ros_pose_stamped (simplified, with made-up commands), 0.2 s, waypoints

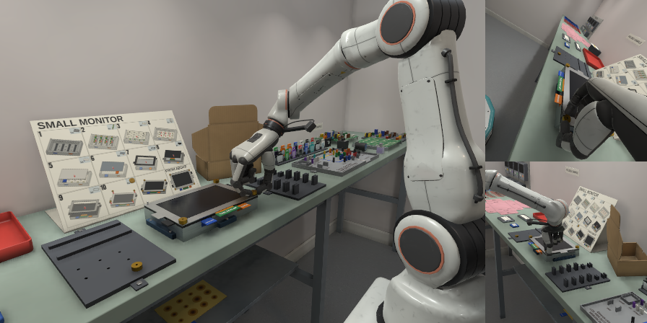R 520 -49 38, 0 4 -100, 29 96 4, 4, tips 24 47 154, 26 82 156, 9 62 98, -14 57 88, -30 56 79. Base. Camera 11 531 339, 66 -71 -25, -73 -68 -2
pose: {position: {x: 0.5205, y: -0.0490, z: 0.0382}, orientation: {x: -0.148, y: -0.989, z: -0.022, w: 0.004}}
gripper: {position: 0.0036}
thumb: {thumb_x: 0.0242, thumb_y: 0.0471, thumb_z: 0.1538}
index: {index_x: 0.0261, index_y: 0.0822, index_z: 0.1558}
middle: {middle_x: 0.0090, middle_y: 0.0618, middle_z: 0.0978}
ring: {ring_x: -0.0135, ring_y: 0.0570, ring_z: 0.0876}
little: {little_x: -0.0296, little_y: 0.0563, little_z: 0.0788}
base: {forward: 0.0000, left: 0.0000, turn_left: 0.000}

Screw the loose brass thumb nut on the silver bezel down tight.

pose: {position: {x: 0.5190, y: -0.0504, z: 0.0382}, orientation: {x: -0.351, y: -0.936, z: -0.022, w: -0.007}}
gripper: {position: 0.0000}
thumb: {thumb_x: 0.0253, thumb_y: 0.0518, thumb_z: 0.1522}
index: {index_x: 0.0267, index_y: 0.0778, index_z: 0.1540}
middle: {middle_x: 0.0090, middle_y: 0.0618, middle_z: 0.0939}
ring: {ring_x: -0.0146, ring_y: 0.0580, ring_z: 0.0837}
little: {little_x: -0.0296, little_y: 0.0572, little_z: 0.0759}
